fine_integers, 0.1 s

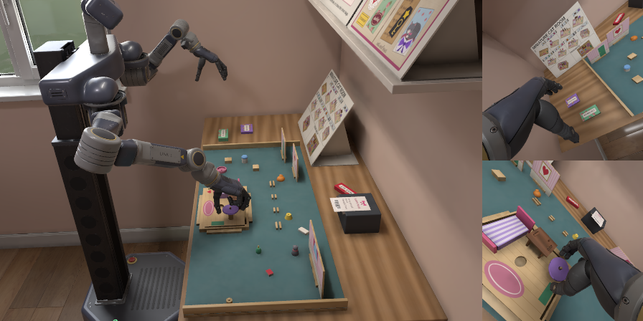R 438 -282 870, -1 0 -100, 97 25 -1, 62, tips 15 8 125, 24 85 126, 7 85 125, -10 40 64, -21 39 59. L 367 367 1091, 0 0 -100, -100 0 0, 96, tips 15 12 123, 21 -106 124, 4 -106 125, -13 -107 122, -28 -104 102. Base. Camera 479 -1437 1697, 0 87 -49, 100 -2 -4
43795,-28201,86993,-19180,-24864,103,6199,1477,781,12455,2393,8489,12561,663,8473,12499,-989,4033,6444,-2128,3897,5851,36718,36716,109064,22193,-22193,-15,9600,1508,1204,12307,2107,-10568,12423,401,-10621,12530,-1251,-10689,12155,-2811,-10438,10221,0,0,0

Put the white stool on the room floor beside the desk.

43886,-28195,87844,-19182,-24868,106,6239,1487,699,12455,2390,8511,12561,659,8493,12502,-992,4052,6564,-2102,3905,5915,36696,36713,109072,22201,-22197,-4,9600,1508,1204,12307,2107,-10568,12423,401,-10621,12530,-1251,-10689,12155,-2811,-10438,10221,-7,8,-2
